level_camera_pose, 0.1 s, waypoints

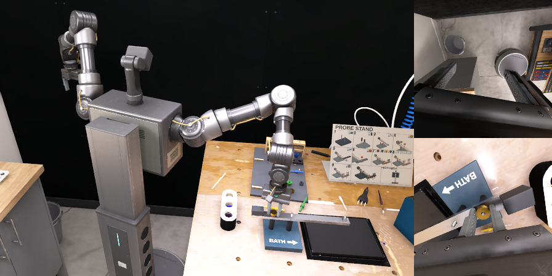R 299 964 1024, 0 100 0, -95 0 32, 28. L -714 738 1724, 0 100 0, 92 0 -39, 110. Base. Camera 1083, 1 51 86, 100 -2 0
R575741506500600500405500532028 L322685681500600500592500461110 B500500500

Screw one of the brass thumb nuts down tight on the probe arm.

R575741506500600500424500566018 L321685681
